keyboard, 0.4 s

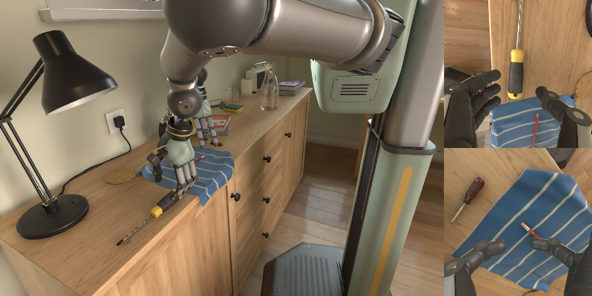R -93 375 880, 1 100 -8, 30 -8 -95, 32, tips 0 -26 129, 23 103 129, 0 24 131, -23 102 129. L -159 366 573, -30 95 8, -81 -30 51, 53, tips 0 36 145, 23 -34 146, 0 -34 147, -23 -34 146. Base. Camera 667, -2 43 90, 100 6 0

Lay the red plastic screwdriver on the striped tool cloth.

R> d14 r2 w28 e15 x1 L> x1
